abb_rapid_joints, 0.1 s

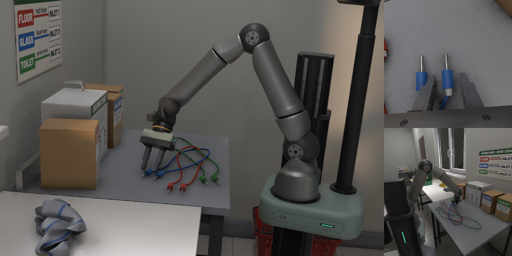R joints 102 25 16 115 42 44 -114, 183 -464 25, 57 -6 -82, -9 -100 0, 34. Torso joints 333. Base. Camera 1587 113 615, -91 -29 -28, -31 95 6
MoveAbsJ [101.7,24.7,16.4,115.3,42.4,43.7,-114.0], vmax, fine, tool0;
g_MoveTo 33.9;
Set_torso [333.3];
Set_base [0.0,0.0,0.0];

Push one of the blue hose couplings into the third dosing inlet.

MoveAbsJ [101.5,25.3,16.6,115.7,42.9,42.6,-114.6], vmax, fine, tool0;
Set_base [0.1,-0.1,0.0];
